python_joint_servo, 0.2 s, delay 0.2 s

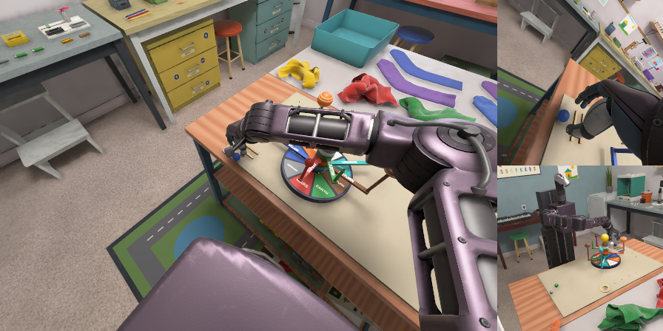R joints 89 -10 -102 95 61 -51 48, 357 266 74, 0 -1 -100, 37 93 0, 38, tips 12 14 104, 20 65 105, 5 65 105, -8 34 55, -18 33 50. Torso joints 559. Base. Camera 107 41 510, 43 32 -85, 59 -80 0
arm.servo_j([1.561, -0.168, -1.775, 1.659, 1.063, -0.890, 0.845])
arm.gripper.move(0.038)
arm.move_thumb(0.012, 0.014, 0.104)
arm.move_index(0.020, 0.065, 0.105)
arm.move_middle(0.005, 0.065, 0.105)
arm.move_ring(-0.008, 0.034, 0.055)
arm.move_little(-0.018, 0.033, 0.050)
torso.move(0.559)
base.move(0.000, 0.000, 0.000)

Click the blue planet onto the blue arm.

arm.servo_j([1.508, -0.192, -1.759, 1.618, 1.027, -0.909, 0.824])
arm.move_thumb(0.012, 0.014, 0.105)
arm.move_index(0.020, 0.065, 0.106)
arm.move_ring(-0.008, 0.034, 0.054)
